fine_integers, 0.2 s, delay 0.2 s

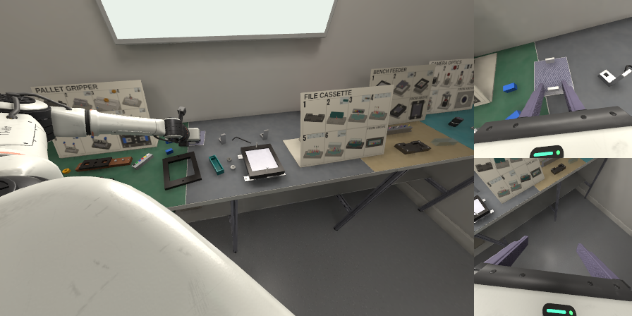R 326 -328 324, 56 4 -83, 0 -100 -5, 128. L 495 589 25, 52 44 -73, 64 -77 0, 46. Base. Head 36 45. Camera 135 48 514, 57 42 -71, 59 -80 0
32640,-32759,32377,-29594,216,-8972,12800,49500,58866,2461,-25506,-9245,-10022,4598,0,0,0,6360,7847

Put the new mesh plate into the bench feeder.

32643,-32759,32375,-29595,216,-8971,12800,49488,58868,2433,-25504,-9242,-10025,6,7,2,0,6336,7842
